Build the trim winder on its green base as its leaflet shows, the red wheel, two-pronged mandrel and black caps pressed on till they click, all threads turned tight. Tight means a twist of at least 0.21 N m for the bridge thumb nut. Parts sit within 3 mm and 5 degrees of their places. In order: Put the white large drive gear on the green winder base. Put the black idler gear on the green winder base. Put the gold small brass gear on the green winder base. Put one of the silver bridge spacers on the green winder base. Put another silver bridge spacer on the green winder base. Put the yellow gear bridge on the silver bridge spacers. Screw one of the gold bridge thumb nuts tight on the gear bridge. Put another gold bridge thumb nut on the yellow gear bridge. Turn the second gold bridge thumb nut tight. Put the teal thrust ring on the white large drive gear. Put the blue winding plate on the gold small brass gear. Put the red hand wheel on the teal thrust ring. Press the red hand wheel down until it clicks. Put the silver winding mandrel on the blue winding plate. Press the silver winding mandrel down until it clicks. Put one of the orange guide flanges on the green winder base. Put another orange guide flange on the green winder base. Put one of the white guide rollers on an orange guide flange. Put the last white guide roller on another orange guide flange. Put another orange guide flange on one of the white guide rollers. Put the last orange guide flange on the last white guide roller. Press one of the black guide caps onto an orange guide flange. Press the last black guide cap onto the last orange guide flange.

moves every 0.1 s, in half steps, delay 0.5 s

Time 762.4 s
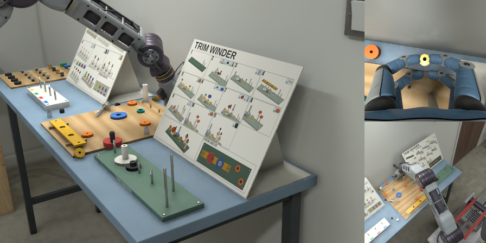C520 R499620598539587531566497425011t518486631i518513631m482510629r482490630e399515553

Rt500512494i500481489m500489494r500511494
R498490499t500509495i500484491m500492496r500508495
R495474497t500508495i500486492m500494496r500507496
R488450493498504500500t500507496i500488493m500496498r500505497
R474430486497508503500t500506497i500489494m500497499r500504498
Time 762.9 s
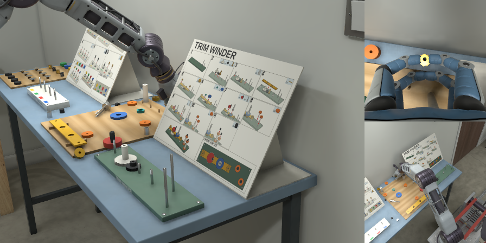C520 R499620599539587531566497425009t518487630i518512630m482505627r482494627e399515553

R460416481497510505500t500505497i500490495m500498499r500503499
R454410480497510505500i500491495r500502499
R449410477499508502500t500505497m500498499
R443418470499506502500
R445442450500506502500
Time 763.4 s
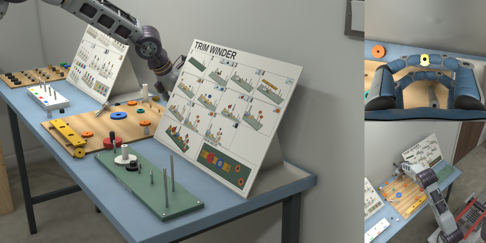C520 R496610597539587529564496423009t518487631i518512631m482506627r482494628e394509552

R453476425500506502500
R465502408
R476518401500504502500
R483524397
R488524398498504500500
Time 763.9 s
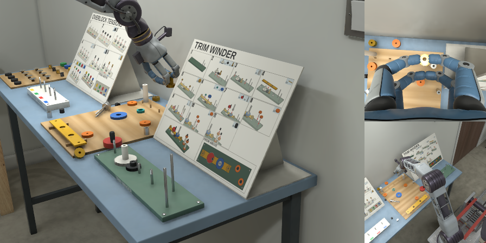C520 R484590590539588525559497419009t518486631i518512631m482506628r482494628e380497547

R490524398
R493522397500502500500
R495518394500502500500
R493516395500502500500
R495514394
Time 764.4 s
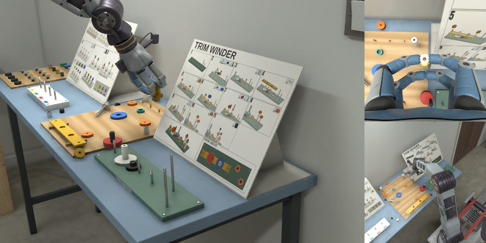C520 R476592564540589524555498417009t518486631i518512631m482506628r482494628e371490536

R495514394500502500500
R495512394
R495510396
R497510404498502500500
R497510420
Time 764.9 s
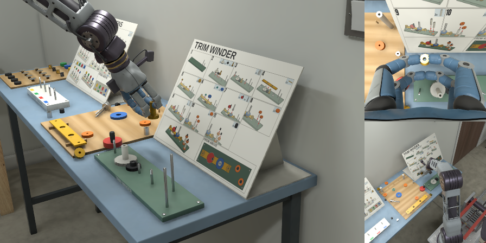C520 R474598536540588524554498416009t518486631i518512631m482506628r482494628e371489526

R498510443500502498500
R500512465
R500512484
hold
hold
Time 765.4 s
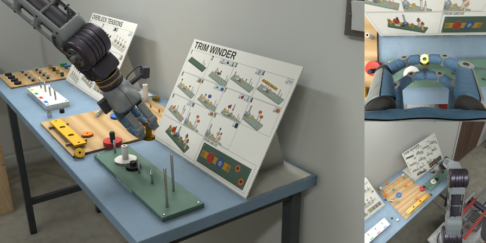C520 R473601509540589523553498415009t518486631i518512631m482506628r482494628e373491515

hold
hold
hold
hold
R487512491502500500500
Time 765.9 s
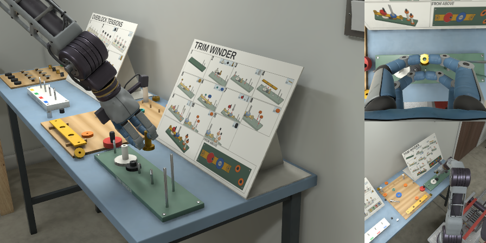C520 R473603503541588523552498415009t518486631i518512631m482506628r482494628e374493511

R475522481
R472524478503500497500
R478520485
R485516489
R493510496
R498508499
R498508500
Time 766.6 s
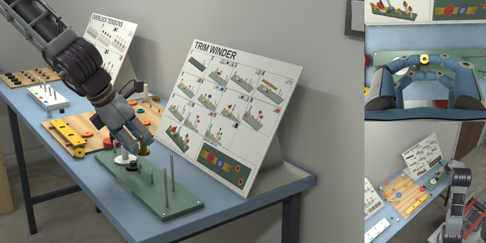C520 R470606500541588524552498415009t518486631i518512631m482506628r482494628e374493510

R500510500
R500510500
hold
hold
hold
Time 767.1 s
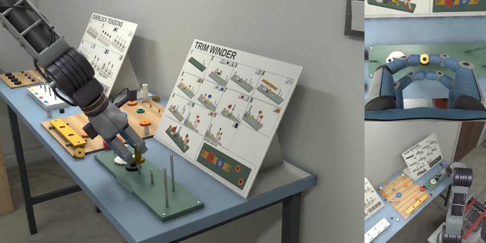C520 R467610498542587525552499415009t518486631i518512631m482506628r482494628e374493508

R500516500
R500530500
R500530500
R500518500
R500508498
hold
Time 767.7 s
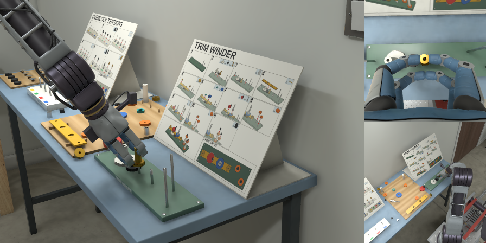C520 R467611499542587525552499415009t518486631i518512631m482506628r482494628e375493508

R500500500
hold
Rt500504498i500493496m500498499
Rt500501500i500497499m500499500r500501500
R500500500500502500500t500499500i500501500m500501500r500499500
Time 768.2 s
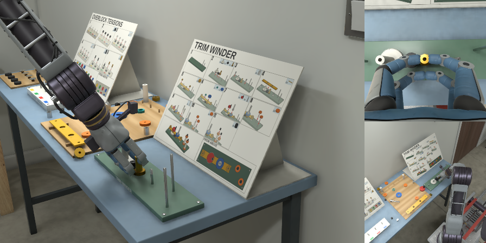C520 R467617499542587525552499415009t518486631i518512631m482506628r482494628e378496506

hold
Rt500499500i500501500m500501500r500499500
Ri500501500m500501500r500499500
Rt500497500i500503500m500503500r500497500
Rt500493499i500507499m500509500r500491500
Rt500492499i500507499m500512501r500488501
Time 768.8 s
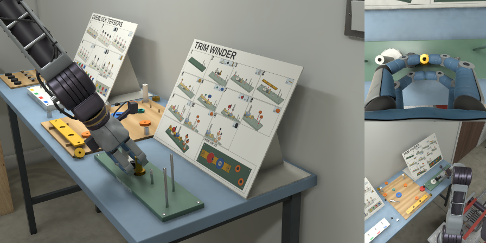C520 R467617498542587524552499414011t518485631i518513631m482507628r482493629e378496507

Rt500496500m500510502
Rt501500500i500502500r500494502
Rt500502500m500503501
hold
R500498500500502500500r500499500
R499480502500500502500
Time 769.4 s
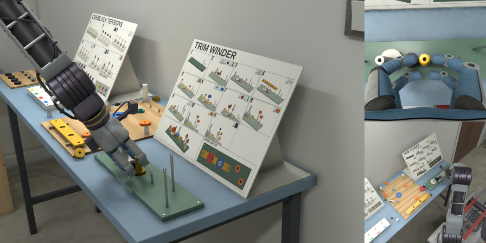C520 R467617498543587524551499414026t518477630i518520630m482516629r482483629e378496507

R492462510501494504500
R474458535502484508500
R456466564503476512500
R446478581501472514500
R441488586500470516500
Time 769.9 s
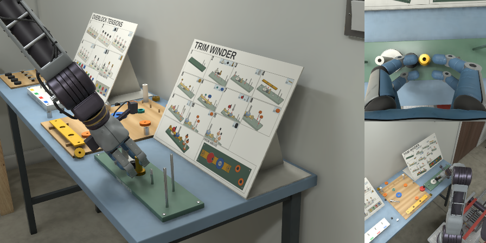C520 R467615499542587524551499414026t518479630i518521630m482521630r482479631e377495507

R439496587498470517500
R439500587496470517500
R439504589494472516500
R439506589492474516500
R439508589492474516500
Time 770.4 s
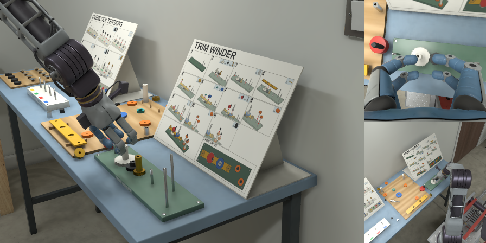C520 R457608513529590531566505425026t518479630i518521630m482521630r482479630e370490512

R439508589491474514500
R439510589489474513500
R437510589486474512500
R437510589484474510500
R437510589483476508500
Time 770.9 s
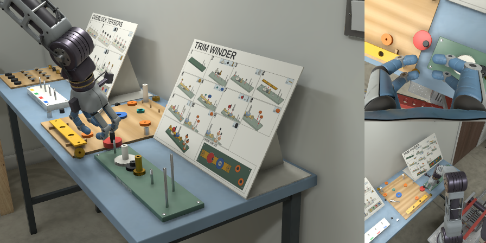C520 R440609536507595530582512443026t518479630i518521630m482521630r482479630e365487522

R437510589483476506500
R437510589483476504500
R438510591482476502500
R437508589480478503500
R437506589481478498500
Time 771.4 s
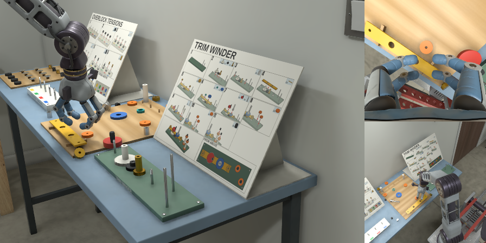C520 R422611560491598517592515463026t518479630i518521630m482521630r482479630e361485533

R435504590481478496500
R435504590482478494500
R437504587484480492500
R444500575486482491500
R455498560488486493500
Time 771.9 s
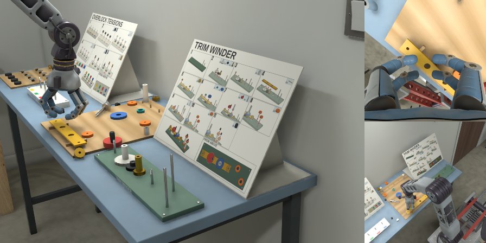C520 R405614583488599496597512481026t518479630i518521630m482521630r482479630e356486547

R471498542493490496500
R481500525495494497500
R490502511
R497502503
hold
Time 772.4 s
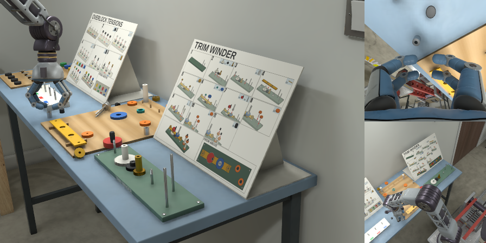C520 R389614605498598479600502498026t518479630i518521630m482521630r482479631e350488562

hold
hold
hold
hold
R501514498
R503528495
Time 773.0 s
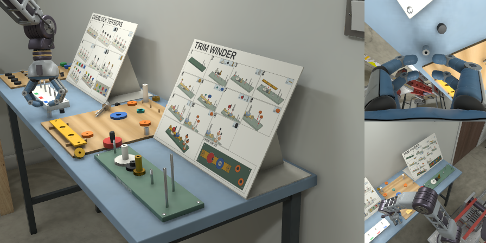C520 R386614610501597476600500502026t518479630i518521630m482521630r482479630e348489566

R503532495
R503528495
R501524498
R501518498
R500510498
hold
R500500500
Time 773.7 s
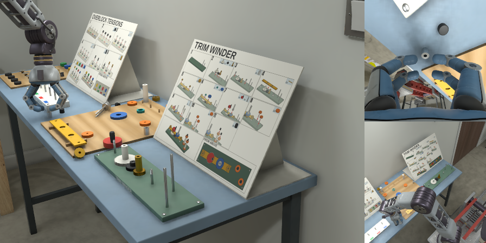C520 R386619609500597476600500502026t518479630i518521630m482521630r482479630e350491569

hold
Rt500502500i500498500m500499500r500502500
Rt500505500i500495500m500496500r500505500
hold
Rt500504500i500495500m500496500r500505500
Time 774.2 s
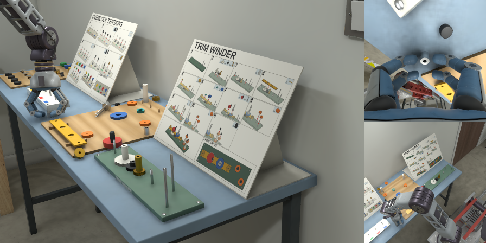C520 R387623608500597476600500502026t518479630i518521630m482521630r482479631e351492570

Rt500503500i500495500m500496500r500505500
Ri500495500m500496500r500505500
Rt500503500m500496500
Rt500500499i500498499m500499499r500502499
Rt500502497i500494496m500496497r500504496
Rt500505496i500490494m500493495r500508495
Ri500491495m500493496
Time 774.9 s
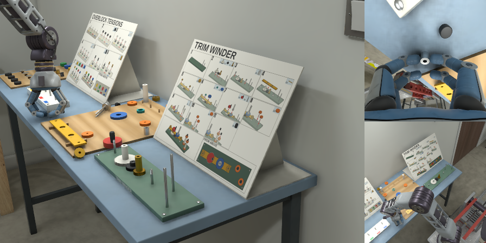C520 R387623608500597476600500502014t518485631i518515631m482516630r482485631e351492570

Rt500507498i500491496m500493498r500506498
Ri500490496r500504499
Rt500507497r500504499
hold
R500498500t500505498i500491496m500498500r500502500
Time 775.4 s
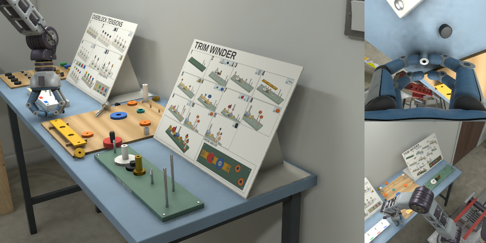C520 R387623608500597476600500502011t518485629i518512629m482511628r482491627e351492570

R503484497500498500500t500504498i500493497m500499500r500501500
R511468487i500494497m500501500r500499500
R534466461502498500500t500503499i500495498m500502501r500499501
R552474434504496501500t500502499i500496498m500502501r500498501
R564480417504494501500m500502501r500498501
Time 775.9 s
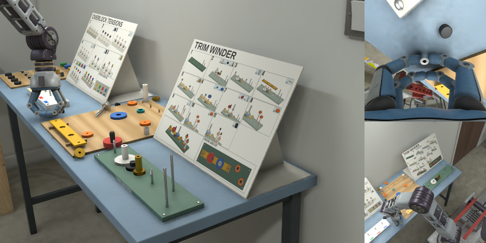C520 R387623608500597476600500502010t518486630i518512630m482507627r482494627e351492570

R567482412502494500500
R570484413500496500500i500497499
R569486411500496500500i500496498
R567488412500494498500t500504498i500495497m500499499r500501499
R567488412500494498500i500494497m500498499r500502499
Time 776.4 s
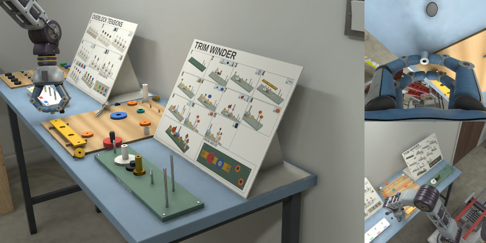C520 R395616598500598478600501505011t518485631i518512631m482509629r482493629e352488559

R569488411500494498500t500505498i500493497m500497499r500503499
R569488411500494498500t500506498i500492497m500497499r500503499
R567490412500494498500t500505498
R569490411498494499500i500493497m500499500r500501500
R569490411t500503498i500494497m500501501r500500501
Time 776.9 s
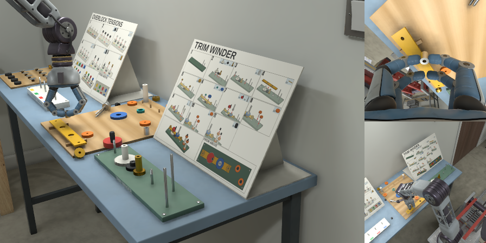C520 R411612577501598479600501509011t518485631i518512631m482510629r482492629e355486550

R569492411497496497500i500495498r500499501
R569494411497494497500t500502499i500496498m500502501r500498501
R566494414496494499500m500502501
R558496424496496499500i500497499r500498501
R549498439496496499500m500502501
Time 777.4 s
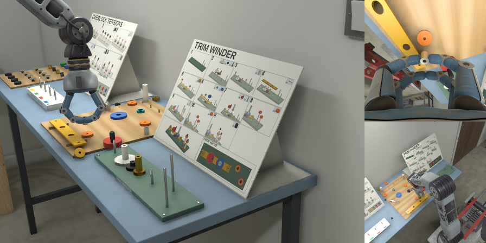C520 R430609553503598480599500514010t518486631i518512631m482508628r482494628e361486541

R535502457
R521502474
R509502487
Ri500496498
Rm500499500
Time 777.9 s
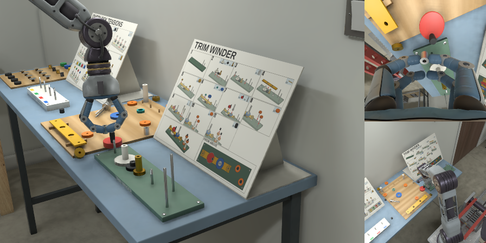C520 R448608530504597478598500519011t518485631i518513631m482510629r482492629e370490533

hold
Ri499495497m500499499r500501499
Rm500499499
hold
Rt501504498m500499500
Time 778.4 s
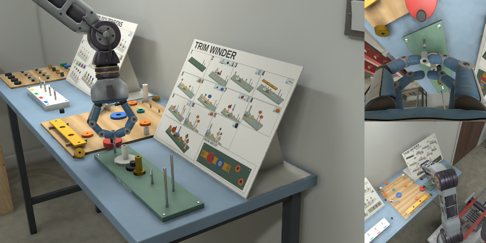C520 R453608523505597477598500520011t518485631i518513632m482511630r482491630e374491531

Rr500501500
Ri499495498m500499500
Rt500504498i499495498
R500500502
R498504509499500502500t500503498i499496498m500501500r500499500
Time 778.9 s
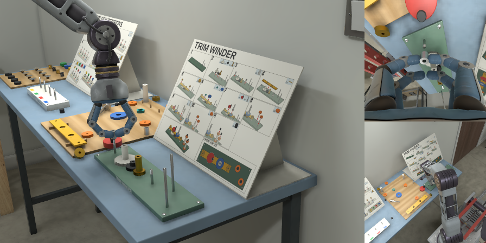C520 R453608523505597477598500520011t518485631i518512631m482510629r482492629e374491531

R497508515498500507500
R499512513t500502499
R499512506
R499512502t500503498
R500510500i500495498m500499500r500501500
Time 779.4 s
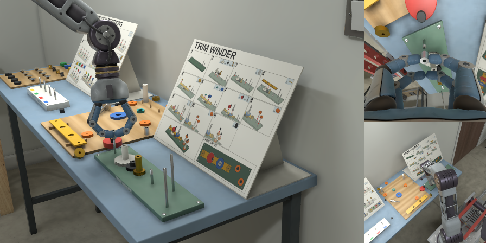C520 R453608524505597476598500520010t519486631i518512631m482509629r482493629e374491531

hold
hold
Rt499504498i500494497
hold
R500502500t500503499i500495498
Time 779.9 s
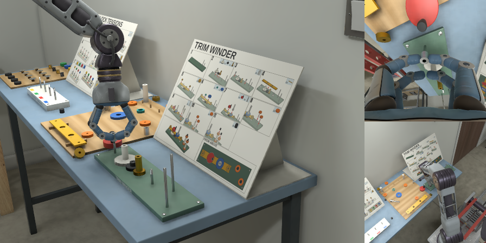C520 R452611526502597475598503520011t519486631i518513631m482510629r482492629e376493533

R500514500
R500528500501500498500r500499500
R500534498501500496500i500496498m500501500
R500532498501500496500
R500524500t500502499r500499501
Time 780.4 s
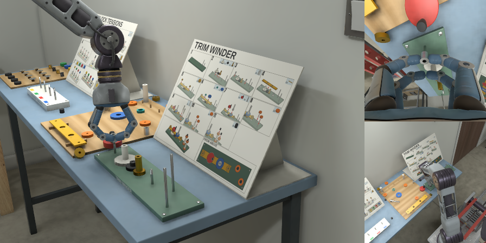C520 R452611526502597475598503520010t518486631i518512631m482509629r482493629e377493533

R500514500
R500506500t500503498
hold
Ri500495498m500499500r500501499
Rt500504499r500502499
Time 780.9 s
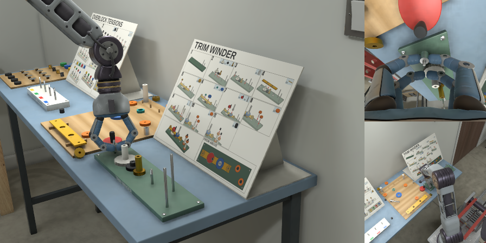C520 R452619526504597476598501520011t519486631i518513631m482510629r482492629e379495533

Rt500503499i500496498
R500502500500498500500t500501500i500498500r500500501
Rt500499500i500501500m500501500r500498501
Rm500502500
Rt500499500i500501500r500497500
Rt500498500i500501500m500503500
Rt500496500i500503500m500504500r500496500
Rt500493499i500507499m500508500r500491500
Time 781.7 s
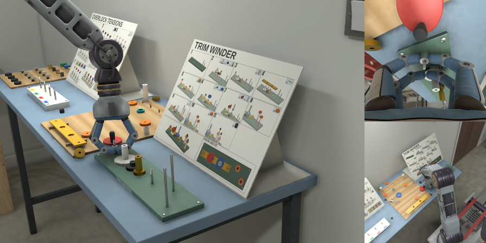C520 R452620526504597476598501520011t519486631i518513631m482509629r482493629e380495533

Rt500495499m500508501r500490500
Rt500498499m500507501
Ri500502500
Rr500498501
R500500500500498500500t500500501
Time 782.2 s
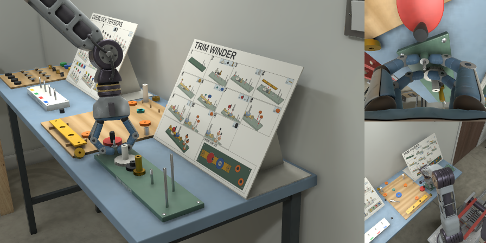C520 R452620526504597476598501521017t519482631i518515631m482513629r482489630e380495533

R500496500
R500478500
R500458502500504498500
R502448510503520495500
R505450519506540492500
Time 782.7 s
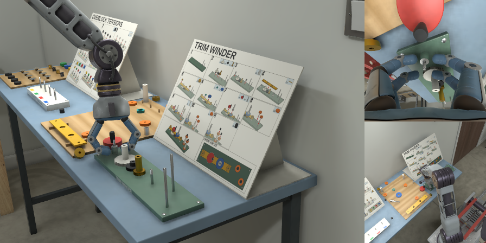C520 R452620526504597476598501521026t519479630i518521630m482521630r482479630e380495533

R513464536508556490500
R516482550509568487500
R518492557512572489500
R518492557512572489500
R520492559512574489500
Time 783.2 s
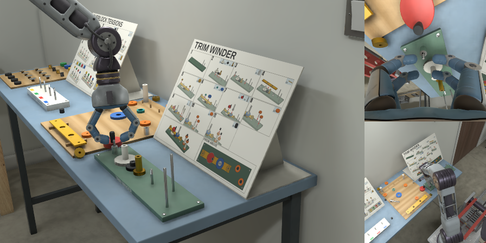C520 R453611527505597477599498511026t519478631i518521630m482521630r482479631e376493533

R520492557512574491500
R518496557511574493500
R518498557511574493500
R518504557511574495500
R520510557512572497500
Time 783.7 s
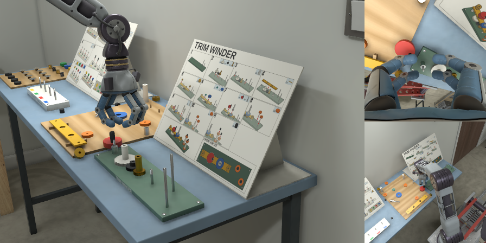C520 R457607541503599484586489449026t519478631i518521630m482521630r482479631e377493536

R519522551512572497500
R514532542512568497500
R508532525508552500500
R503524512506532501500
R500512502504516499500
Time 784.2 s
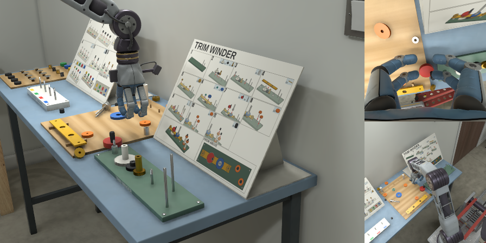C520 R462607557501600493533493406026t519478631i518521630m482521630r482479631e381497541

R500504500
R500500500500500500500
R500500500
hold
hold
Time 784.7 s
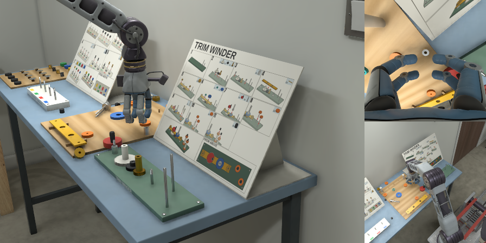C520 R465613565500600500486500401026t519478631i518521630m482521630r482479631e387501544

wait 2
R502514500
R502528500
R501534498
R501530498
R500524500
R500518500
R500510500
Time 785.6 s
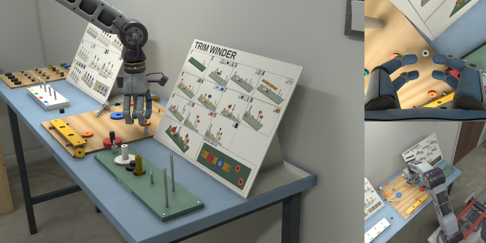C520 R465614565500600500485500401026t519478631i518521630m482521630r482479631e387502544

hold
hold
Rt500503500i500498500m500499501r500502500
Rt500506500i500495500m500496501r500505500
hold
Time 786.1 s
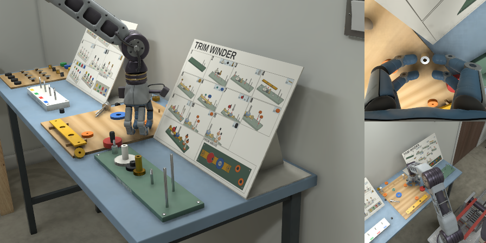C520 R465622564500600500485500401026t519478631i518521630m482521630r482479631e390504545

Ri500495500m500495500r500505500
Rt500503500i500495500m500494500r500505500
Ri500495500r500505500
Rt500503500m500496500
Rt500500498i500498498m500498498r500502498
Rt500503497i500494496m500495496r500505496
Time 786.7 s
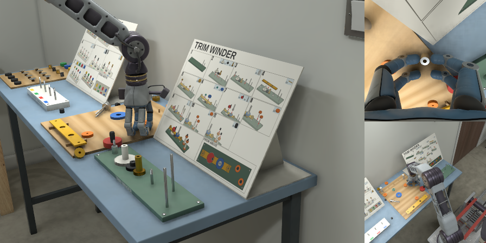C520 R465622564500600500485500401017t519484631i518517630m482518631r482483631e391505545

Rt500505496i500490494m500492495r500508495
Ri500491495m500493496
Rt500507497i500490496m500493498r500507498
Ri500490496
Rt499507497
